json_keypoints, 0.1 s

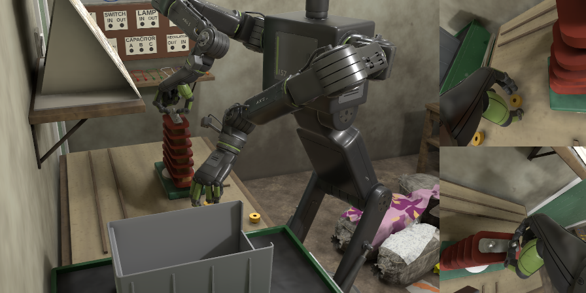R 456 -90 195, 1 -1 -100, 66 -75 1, 7, tips 17 32 106, 18 63 107, 6 44 65, -10 42 57, -22 41 52. L 490 107 29, -1 0 -100, -99 -17 1, 37, tips 15 -21 124, 23 -73 125, 7 -73 125, -10 -40 66, -21 -39 59. Base. Camera 1093 956 630, -55 -73 -40, -80 61 -1
{"right": {"points": [455.1, -89.1, 315.4, 447.4, -80.4, 195.2, 464.9, -100.4, 195.6], "thumb": [17.4, 32.0, 105.8], "index": [17.9, 62.6, 106.8], "middle": [6.3, 44.5, 64.7], "ring": [-10.5, 41.9, 57.3], "little": [-21.8, 41.3, 52.0]}, "left": {"points": [490.8, 106.7, 148.9, 461.4, 102.0, 29.2, 517.7, 111.6, 28.6], "thumb": [14.9, -20.7, 124.4], "index": [23.4, -72.9, 125.0], "middle": [6.8, -72.8, 125.2], "ring": [-9.9, -40.1, 65.9], "little": [-21.2, -39.4, 59.4]}, "base": [0.0, 0.0, 0.000]}

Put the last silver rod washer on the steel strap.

{"right": {"points": [454.9, -89.0, 313.7, 449.5, -82.8, 193.5, 462.6, -97.8, 193.8], "thumb": [17.6, 35.0, 104.5], "index": [17.9, 60.0, 105.7], "middle": [6.3, 44.6, 64.7], "ring": [-10.6, 42.1, 57.0], "little": [-21.4, 41.3, 51.9]}, "left": {"points": [490.9, 106.8, 149.1, 461.2, 102.0, 29.4, 518.2, 111.8, 28.8], "thumb": [15.0, -19.9, 124.2], "index": [23.4, -73.0, 125.0], "middle": [6.8, -72.7, 125.2], "ring": [-10.0, -40.1, 65.5], "little": [-21.0, -39.5, 59.5]}, "base": [0.0, 0.2, 0.000]}
